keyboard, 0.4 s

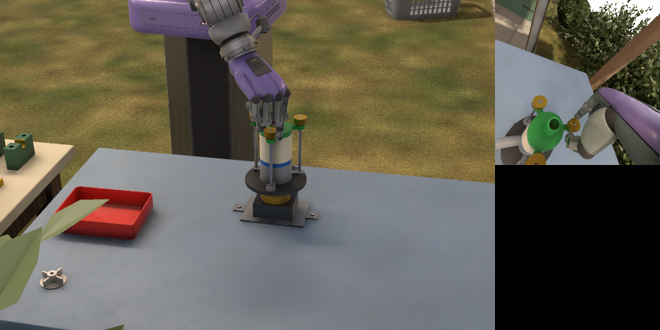R 29 561 1188, 0 100 2, 66 2 -75, 12, tips 15 26 122, 15 70 123, 6 35 83, -8 30 75, -18 31 66. Base. Camera 1561, -1 47 88, 100 2 0

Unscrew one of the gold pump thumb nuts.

> r1 e20 x12 thumb 1 6 -2 index 0 -5 -1 middle 0 -1 -2 ring 0 -1 -1 little 0 -1 -1
